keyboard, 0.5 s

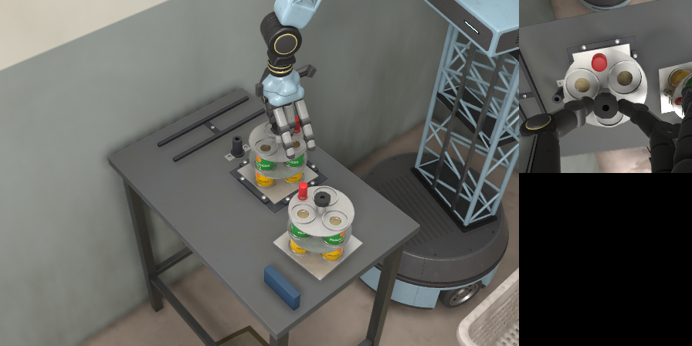R 48 1133 1260, 1 100 -1, 46 -1 -89, 31, tips 0 -28 176, 30 112 167, 0 26 178, -30 114 165. Base. Camera 1324, 0 72 69, 100 0 0

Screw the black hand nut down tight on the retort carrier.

> a1 f1 w1 e59 x15 index 0 -10 5 ring 0 -12 7
